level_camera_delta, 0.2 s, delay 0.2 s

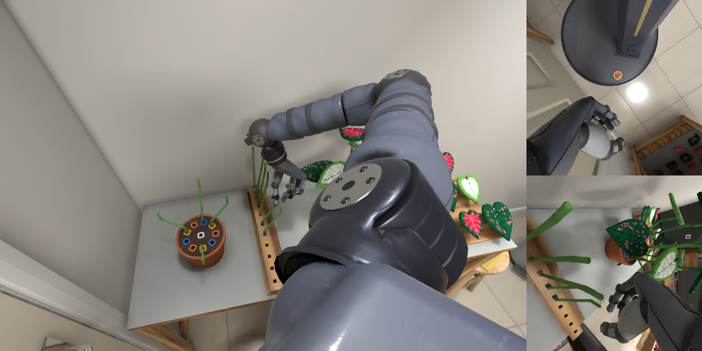R 68 609 437, -7 80 -60, 85 35 38, 10, tips 15 13 125, 21 41 116, 5 35 96, -9 33 67, -20 34 63. L -52 1042 -416, 22 59 -78, 9 -80 -59, 21, tips 15 -29 124, 21 -64 125, 4 -65 125, -12 -65 122, -28 -67 109. Base. Head -56 49. Camera 1636, 0 75 66, 100 0 0

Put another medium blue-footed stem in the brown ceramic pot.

R503521500498500504501t500499500i500500500m500500500r499500500l501500500 L500500500500500500501t500500500i500500500m500500501l500500500 B500500500
